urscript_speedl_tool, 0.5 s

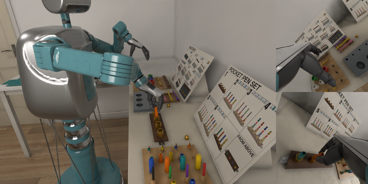R 60 417 743, 3 100 -2, 88 -4 -47, 2, tips 15 34 124, 16 58 126, 7 44 64. L -14 267 1148, 0 100 0, -100 0 -3, 96, tips 15 12 123, 21 -106 124, 4 -106 125. Base. Camera 492, -3 40 92, 100 7 0

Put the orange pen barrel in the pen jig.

speedl(in_tool([0.000, 0.000, 0.022, 0.00, 0.00, 0.00]), a=5) # right
rq_move(255) # right
set_thumb([0.000, 0.000, 0.000]) # right
set_index([0.000, 0.000, 0.000]) # right
set_middle([0.000, 0.000, 0.000]) # right
speedl(in_tool([0.000, 0.000, 0.000, 0.00, 0.00, 0.00]), a=5) # left
rq_move(0) # left
set_thumb([0.000, 0.000, 0.000]) # left
set_index([0.000, 0.000, 0.000]) # left
set_middle([0.000, 0.000, 0.000]) # left
set_base([0.000, 0.000, 0.000])
